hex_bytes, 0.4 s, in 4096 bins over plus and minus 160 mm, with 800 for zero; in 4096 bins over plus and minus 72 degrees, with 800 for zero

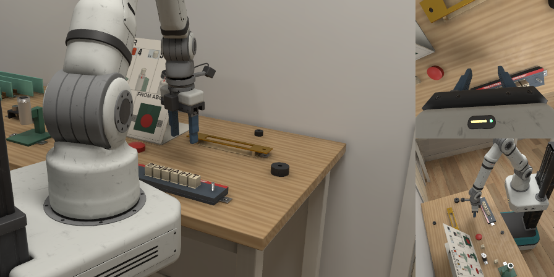R -51 427 1175, 5 100 5, 70 0 -72, 60. Base. Camera 513, 1 35 94, 100 -2 0

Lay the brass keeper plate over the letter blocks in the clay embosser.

BCF81784384A7CD33D74C800800800
